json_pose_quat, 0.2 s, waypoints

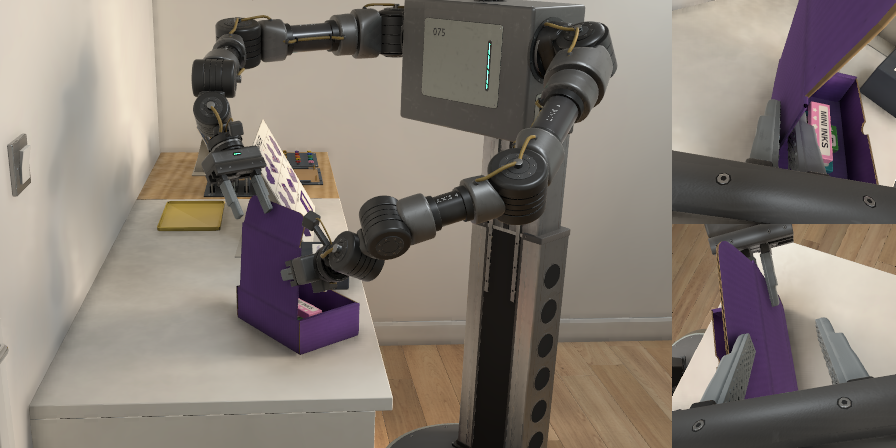R 621 -70 262, 2 64 -76, 100 -2 1, 55. L 597 19 152, -2 -90 -43, -100 2 -1, 9. Base. Camera 1521 1223 745, -62 -72 -31, -76 65 1
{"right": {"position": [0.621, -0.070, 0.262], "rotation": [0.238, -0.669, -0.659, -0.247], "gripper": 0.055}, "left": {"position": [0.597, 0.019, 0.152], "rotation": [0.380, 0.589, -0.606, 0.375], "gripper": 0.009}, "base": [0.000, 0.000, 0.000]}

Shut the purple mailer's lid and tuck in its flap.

{"right": {"position": [0.599, -0.070, 0.248], "rotation": [0.241, -0.669, -0.660, -0.245], "gripper": 0.056}, "left": {"position": [0.599, 0.021, 0.153], "rotation": [0.383, 0.594, -0.601, 0.374], "gripper": 0.006}}
